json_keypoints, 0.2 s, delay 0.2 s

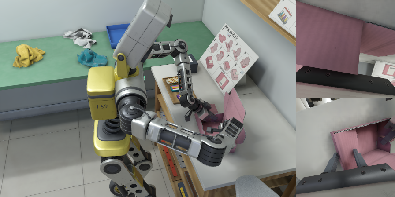R 468 -104 62, 0 37 -93, 0 93 37, 46. L 494 92 39, 77 0 -63, 0 100 0, 2. Base. Camera 33 -965 1121, 7 75 -66, 100 -9 0
{"right": {"points": [467.8, -148.4, 173.3, 468.2, -135.2, 49.5, 468.2, -73.5, 73.9]}, "left": {"points": [401.0, 91.9, 114.7, 493.9, 103.2, 38.8, 494.0, 80.8, 38.8]}, "base": [0.0, 0.0, 0.000]}

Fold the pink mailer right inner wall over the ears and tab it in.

{"right": {"points": [466.6, -114.1, 159.2, 469.7, -131.8, 37.3, 469.7, -76.4, 42.0]}, "left": {"points": [401.2, 92.3, 106.1, 493.1, 102.4, 29.0, 493.1, 82.4, 29.0]}}
